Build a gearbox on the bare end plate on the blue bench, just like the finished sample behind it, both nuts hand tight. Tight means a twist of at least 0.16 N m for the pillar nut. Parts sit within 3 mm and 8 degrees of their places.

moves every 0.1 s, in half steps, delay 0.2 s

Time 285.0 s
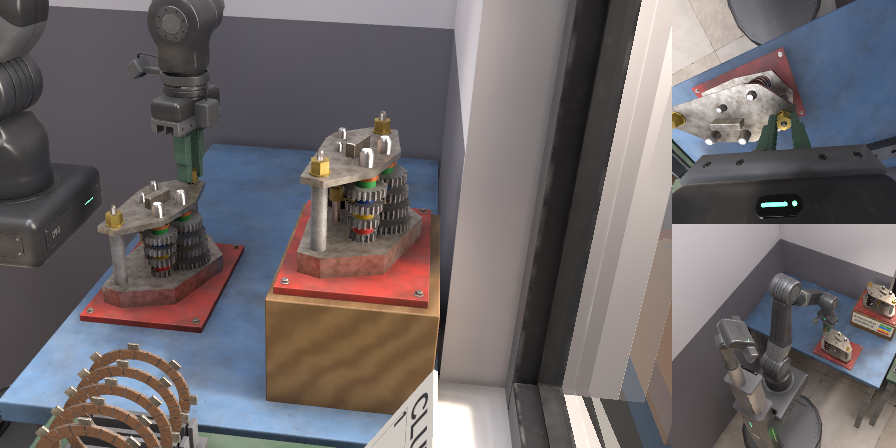C526 R446609508500600500542500591018e392482538

R498504500502614500500
R498504500500616500500
R498504500500616500500
R498504500500616500500
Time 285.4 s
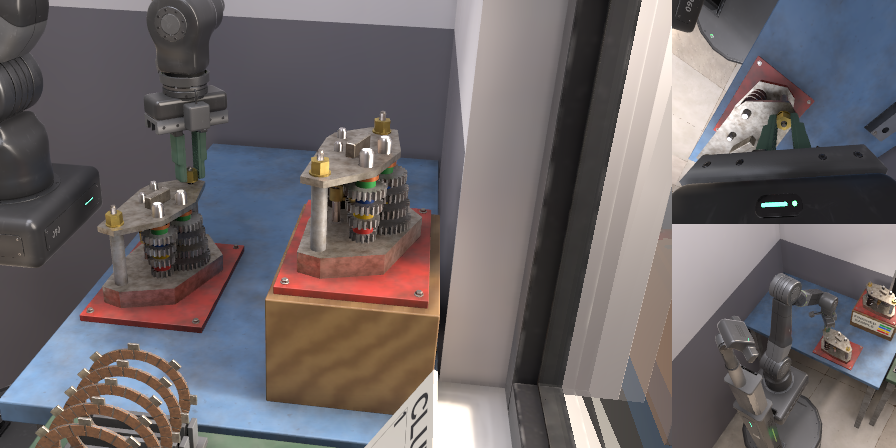C526 R446609508500600500588500548018e392482538

R498504500500616500500
R498504500500616500500
R498504502500616500500
R498504502500616500500
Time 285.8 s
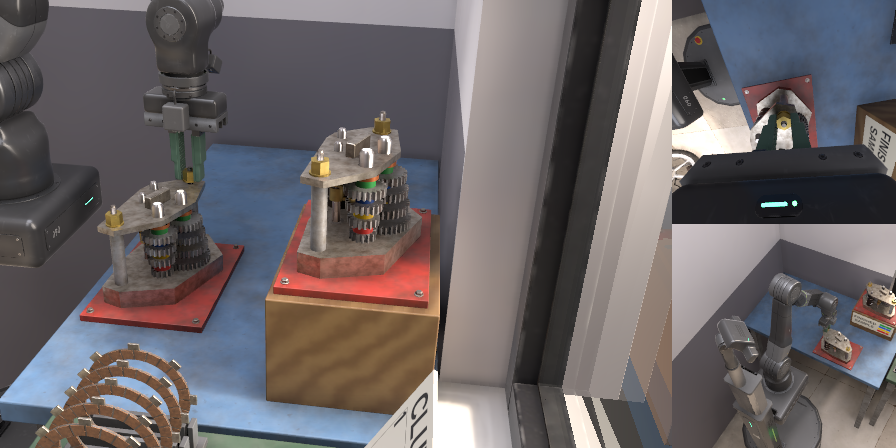C526 R446609508500600500594500465018e392482538

R498504502500616500500
R498504502500616500500
R498504502500616500500
R500504502500616500500
